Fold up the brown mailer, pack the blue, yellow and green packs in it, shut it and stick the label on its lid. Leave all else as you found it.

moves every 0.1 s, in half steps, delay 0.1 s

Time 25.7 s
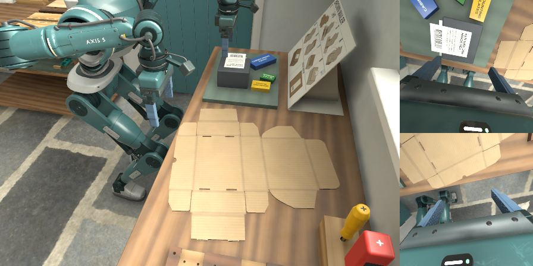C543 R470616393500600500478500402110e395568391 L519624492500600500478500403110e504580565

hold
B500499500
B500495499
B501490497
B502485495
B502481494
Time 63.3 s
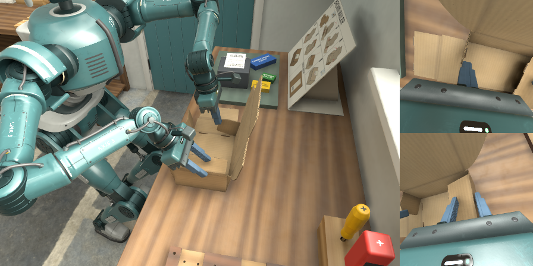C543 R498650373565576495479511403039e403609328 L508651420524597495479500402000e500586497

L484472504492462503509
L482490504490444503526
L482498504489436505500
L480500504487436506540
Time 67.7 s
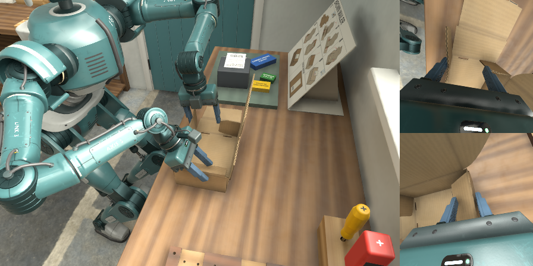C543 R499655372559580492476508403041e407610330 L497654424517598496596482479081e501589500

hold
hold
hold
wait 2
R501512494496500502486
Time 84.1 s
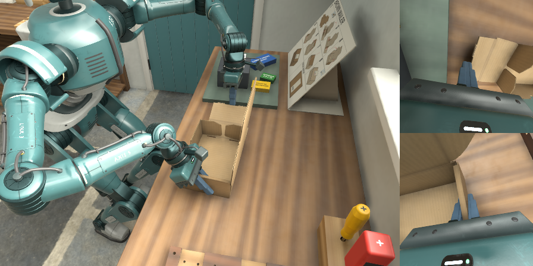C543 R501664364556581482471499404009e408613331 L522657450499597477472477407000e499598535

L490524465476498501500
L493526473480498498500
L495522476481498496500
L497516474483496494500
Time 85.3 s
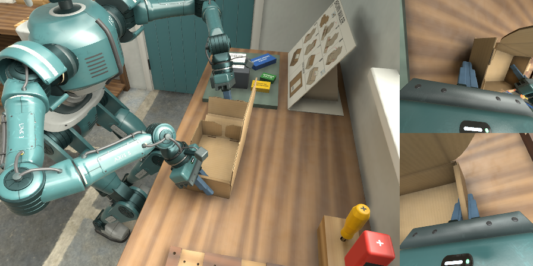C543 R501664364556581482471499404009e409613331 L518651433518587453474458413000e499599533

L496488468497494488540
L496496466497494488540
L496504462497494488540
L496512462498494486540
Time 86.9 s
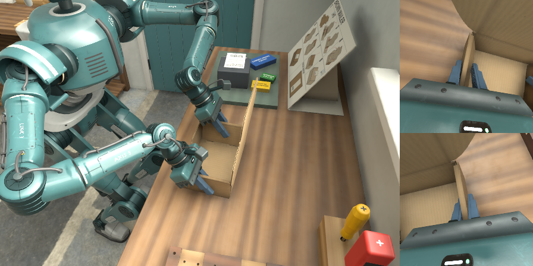C543 R501664364556581483471500404009e409613331 L516658414555581479471495404022e501596497

L512520513508498497500
hold
hold
hold
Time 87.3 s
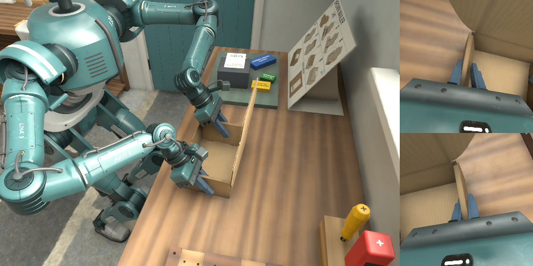C543 R501664364556581483471500404009e409613331 L516658414556581480470497405021e501596497

hold
hold
hold
hold
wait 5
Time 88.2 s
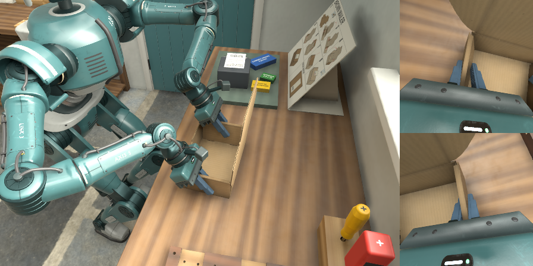C543 R501664364556581483471500404009e409613331 L516658414556581480470497405021e501596497

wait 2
L509516505518498496510
L508514499525498493515
L510520499529498493500
L508516499525500493500
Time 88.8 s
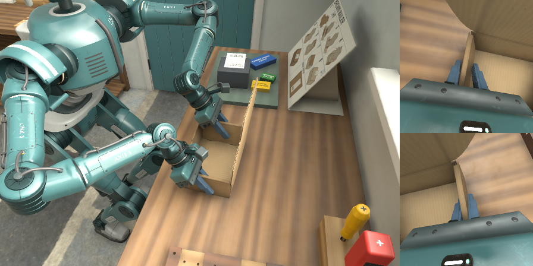C543 R502664364556581483471500404009e409613331 L516659414558581487470505405031e500595493

L507510505516500496500
L507504507506500499493
L507502511
L506500513502498500490
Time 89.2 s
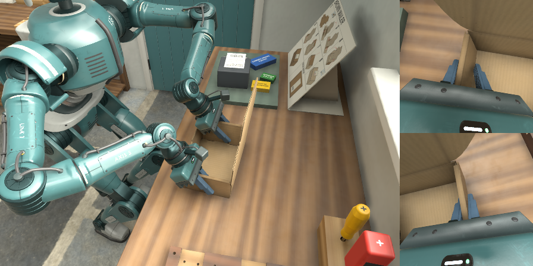C543 R502664364556581483471500404009e409613331 L517661414560580495470517406034e499595488

L506500515502498500490
L508500513
hold
hold
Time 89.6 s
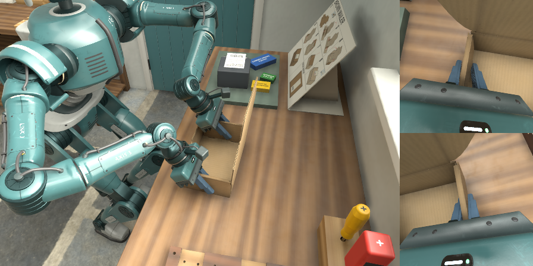C543 R502664365556581483471500404009e409613331 L518660416560580494470515406024e500595490

hold
L505502507504498498490
L505502507504498498490
hold
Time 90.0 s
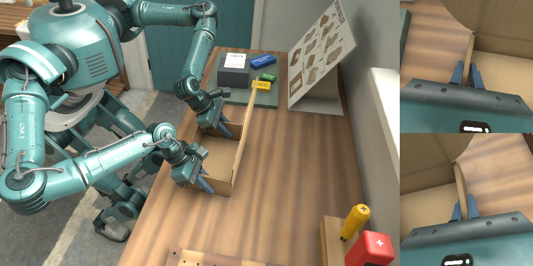C543 R502664365556581483471500404009e409613331 L518660417560580495470516406017e500594490

L504502504
hold
L504502504502498500496
L504502504502498500509
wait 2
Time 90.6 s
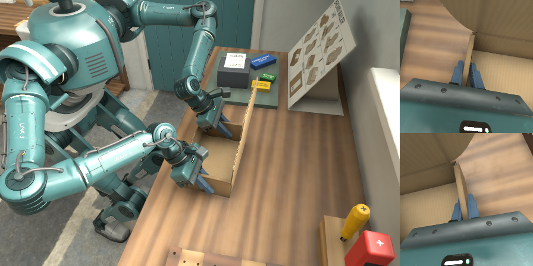C543 R502664365556581483471500404009e409613331 L518660417560580495470516406017e500594490

hold
hold
L502510504
L502518504
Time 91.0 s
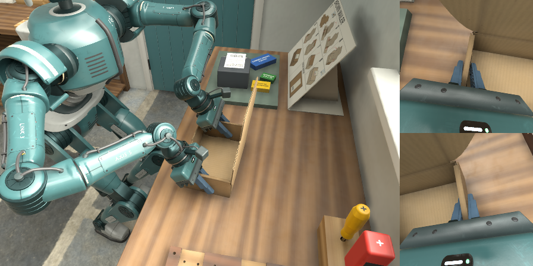C543 R502664365556581483471500404009e409613331 L518660417560580495470517406018e500594490

L503526506
L503532506
L503534508
L503536508
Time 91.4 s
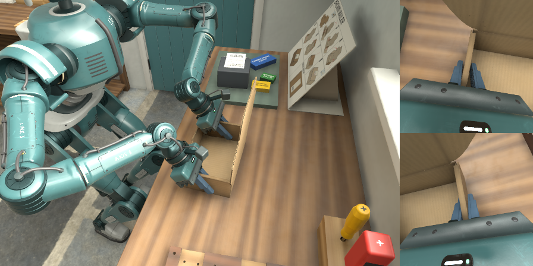C543 R502664365556581483471500404009e409613331 L518662417560579494470516406018e500596490

L503538510510500499500
L505536511514500496510
L505538511515498494505
L505538511513498494500
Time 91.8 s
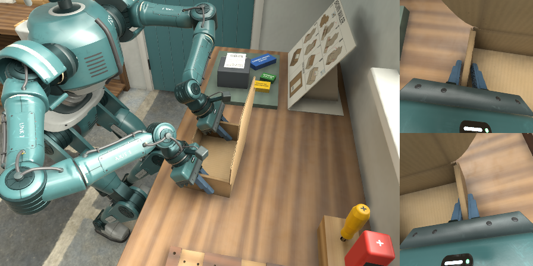C543 R502664365556581483471500404009e409613331 L518663418560580498470520407026e499596489

L505538509509498495500
hold
hold
L505538509506496495505
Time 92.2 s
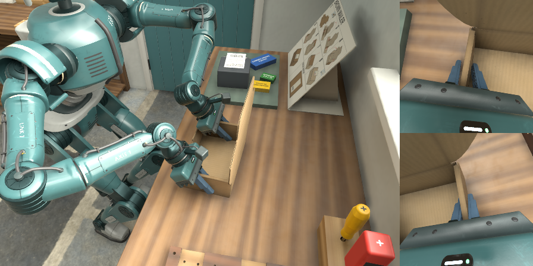C543 R502664365556581483471500404009e409613331 L518663418560580500469523408025e499596487

L505540507502496496500
R502508498497500494511 L504542504498498496500
hold
hold
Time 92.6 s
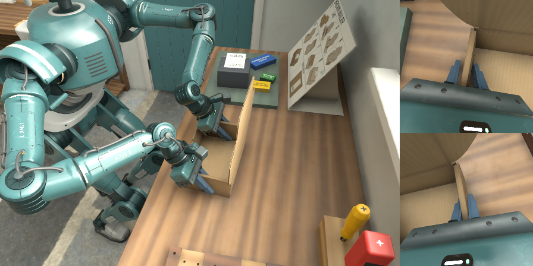C543 R502664365557580482471500404018e409613331 L518663418560580501471523407029e499596488

hold
L504538502498500496500
L506522497486500500500
R502508498500500498510 L509502493476500503500
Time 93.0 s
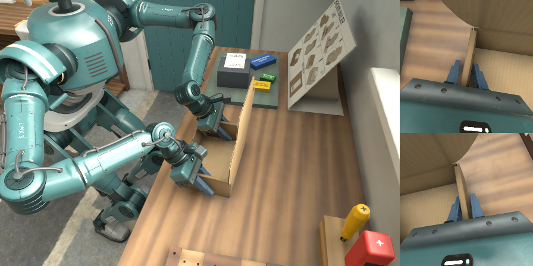C543 R502664365557580482471500404020e409613331 L518663418560580500471521407028e499596488

R508492497 L511482491470502503500
R515474494500502498500 L513466488470502503500
R514474496 L505472489480502502500
R506488499 L502488496492500499500
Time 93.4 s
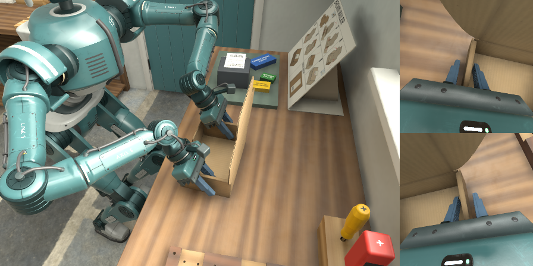C543 R504660364557580482470500405030e410613331 L520659416556581484470502405030e501595496

hold
hold
hold
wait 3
R498502500 L498504502
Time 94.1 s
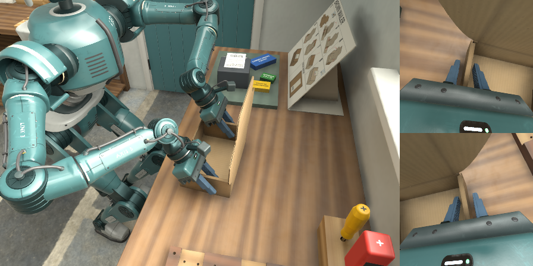C543 R504660364558580482470500405030e410612331 L520658415556581483470500404030e501595497

hold
R498500498 L500502500
hold
R500500500
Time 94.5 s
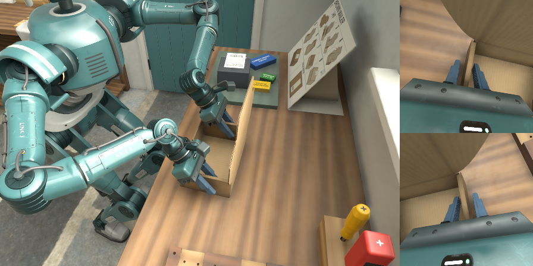C543 R503660364557580482470500405030e410612331 L520659416556581483470500404030e501595497

R500494500 L498492500
R500458500 L494452505
R498420498500498500500 L487410514
R493416495496486502500 L482404538500494504500
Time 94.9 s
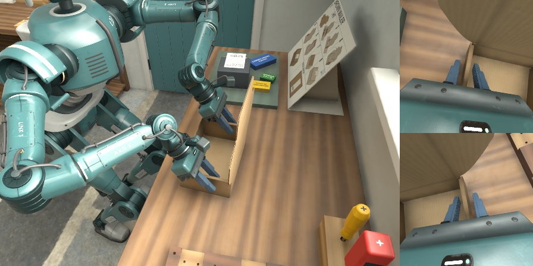C543 R504654364558580482470500405030e410611331 L519651416556581483470500405030e501593498

R488436487491472509500 L479424563501486508507
R482456480485460514500 L480444587501480510500
R477468474482450514500 L484458603503476510512
R477474472480446514500 L504474608501476512500
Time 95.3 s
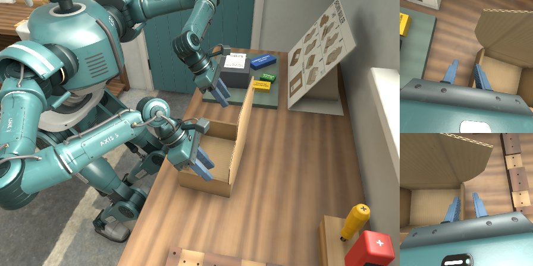C543 R500640360555583489494491401030e406604329 L515636432554584489481499402041e501583509

R476476470480446516500 L526486608499476512506
R477478472480446516500 L543496610499476512500
R477476472480446514500e481480494 L551500609499476512506
R475476473480444516500e489478495 L555500608499476512500
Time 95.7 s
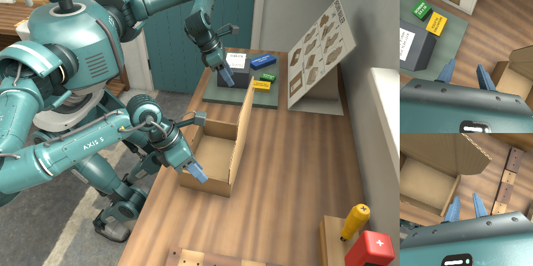C543 R495635354548588497536478409030e400600327 L522633455547588498498498400055e499582529

R474476471480444516500 L555500608499478510506
R476476470480446516500 L555502606499478510500
R477476472480446514500 L555502606499476510506
R477476472480446514500 L555500606499476510500
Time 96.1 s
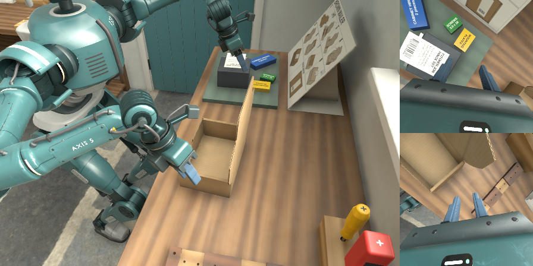C543 R489629348537593502571473436030e398596327 L534633479539592504516498401067e493585547

R474476471478446517500 L553500607499478510506e471504544
R477476472478446517500 L553500609499478510500e474500535
R477476472480446516503 L555500608499476510506
R475476473480446516500 L554506604499476510500
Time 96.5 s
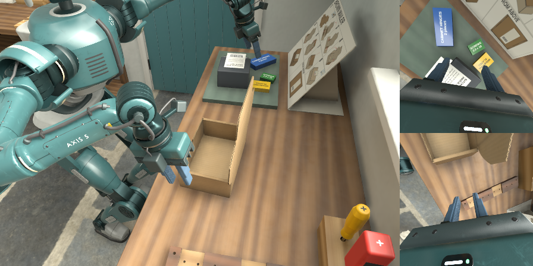C543 R484624342525597499594476474031e400594327 L547633502530595509533499405079e486587557

R477478474482450514500 L552514601497478510500
R486486483489468507500 L547536595497478510500
L542554582497478508500
L526540547
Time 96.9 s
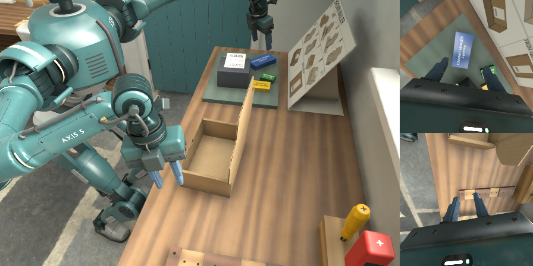C543 R480620337517598495598483505033e401592327 L558638523520597511548500413081e485589560

L508514515500496500500
R500500500
hold
hold
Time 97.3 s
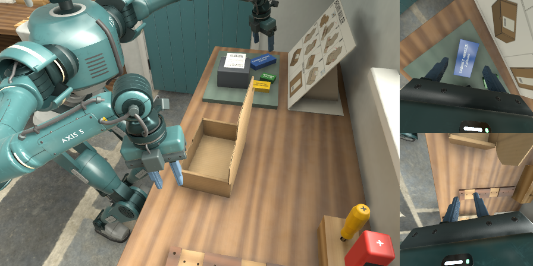C543 R480620337517598495598483505033e400592327 L560641527519598511552500414081e485591560

hold
hold
L500498498
R500498502
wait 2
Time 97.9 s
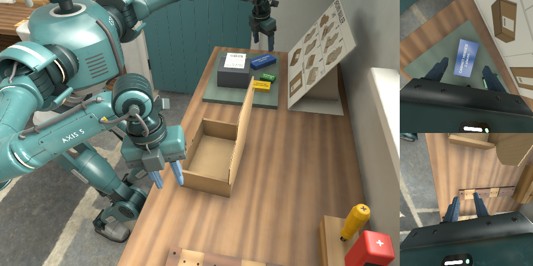C543 R480620338517598495598483505033e401592327 L560641527519597512552500414081e485591559

hold
L502524500
L504548502
L505558506
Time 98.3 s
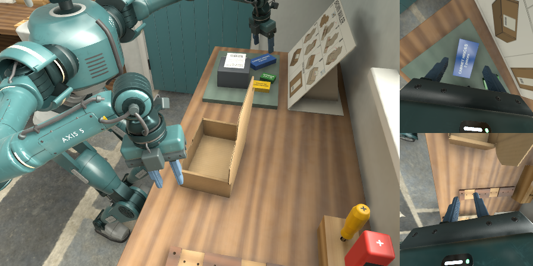C543 R480620338517598495598483505033e401592327 L560645527519598512552500414081e485592559

L502552504500502500500
L500544502
L500538500
L500532500
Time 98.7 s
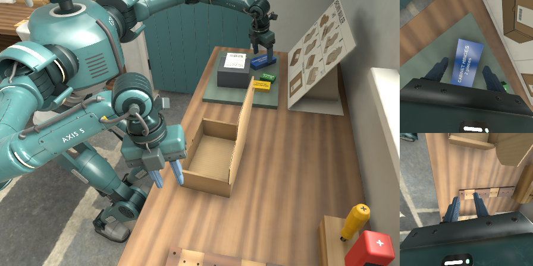C543 R480620338517598495598483505033e401592327 L561655528519598511551500414081e486595559

L500528500
L500518500
hold
hold
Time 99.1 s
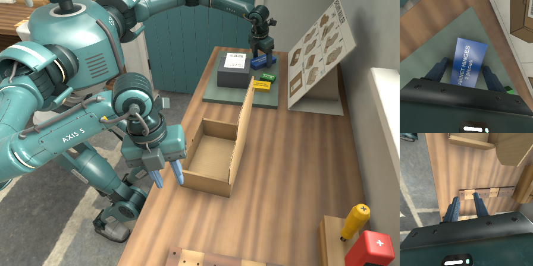C543 R480620338517598495598483505033e401592327 L561661528519598511551500414081e486597559

L500498500500500500472
hold
hold
hold
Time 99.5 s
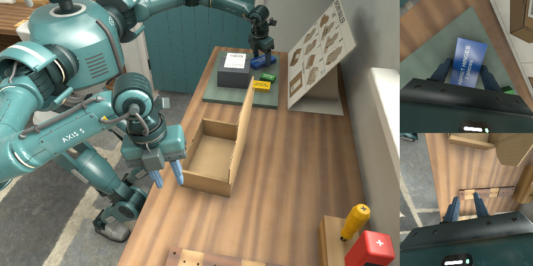C543 R480620338517598495598483505033e401592327 L561660528519598511551500414063e486597559

hold
hold
L500500500500500498494
hold
L500494500500500500500
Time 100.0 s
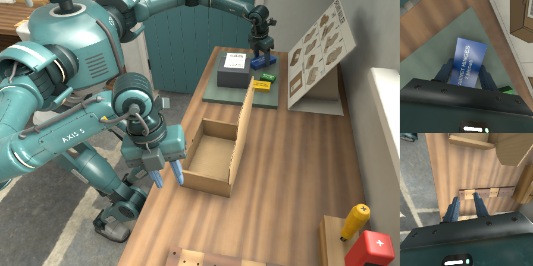C543 R480620338517598495598483505033e401592327 L561660528519597511551500414058e486597559

L500464500e498480500
L502430498
R500500498 L500412498
L500418500
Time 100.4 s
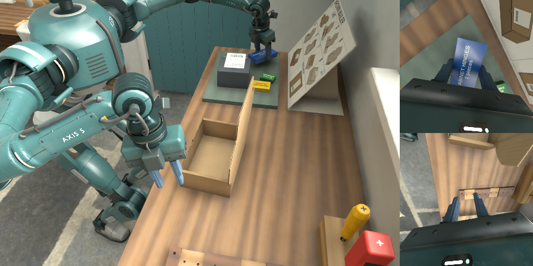C543 R480620338517598495598483505033e401592327 L561650527519597511551500414058e486594559

L500450500
L500484500
hold
hold
L482472466500506500500
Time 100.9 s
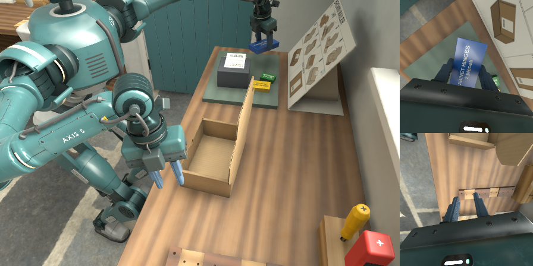C543 R480620338517598495598483505033e401592327 L561642528519597511551500414058e485591559

L462448432500514500500
L452452413500516500500
L451474407500516500500
L451490403500516500500
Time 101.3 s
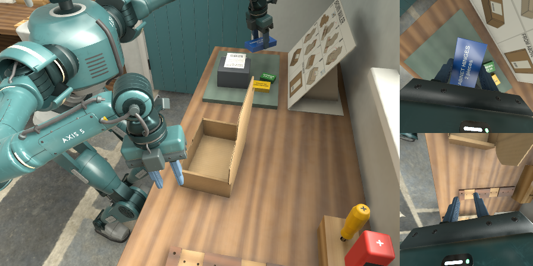C543 R480620337517598495598483505033e401592327 L554634516520597510544500410058e486588559

L450496401500516500500
L450498399498518502500e522484465
L450500399498518502500
L448498399500516500500
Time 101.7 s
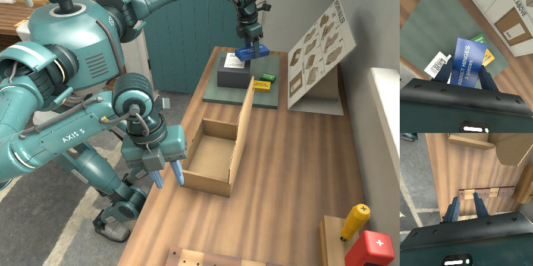C543 R480620338517598495598483505033e401592327 L543633494521597507532500405058e489586553

L448500399500516500500
L450500401500516500500
L450500401498516500500
L448498399498516500500
